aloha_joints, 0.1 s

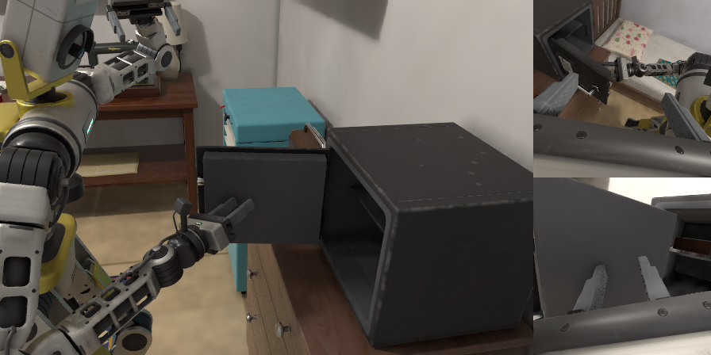R joints -12 45 -19 133 -59 -2 77, 406 -118 168, 76 62 18, 56 -77 32, 43. L joints 98 51 -20 124 -56 88 23, 243 115 477, 29 -80 -52, -95 -31 -5, 110. Torso joints 409. Camera 288 -920 661, 19 86 -47, 98 -20 3
[1.703, 0.888, -0.349, 2.168, -0.974, 1.536, 0.394, 1.00, -0.208, 0.782, -0.325, 2.327, -1.032, -0.030, 1.336, 0.39, 0.409]

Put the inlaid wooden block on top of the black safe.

[1.703, 0.887, -0.350, 2.167, -0.974, 1.536, 0.394, 1.00, -0.201, 0.790, -0.326, 2.320, -0.992, -0.161, 1.339, 0.47, 0.409]
